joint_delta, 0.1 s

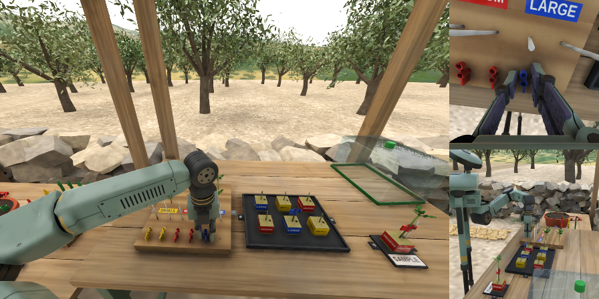R joints -55 106 72 132 67 92 -65, 545 -84 23, 0 0 -100, -25 -97 0, 22. Torso joints 604. Base. Camera 241 -32 475, 83 -32 -46, -35 -94 0

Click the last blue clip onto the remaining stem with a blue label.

R500499501501502499500478 B500500500
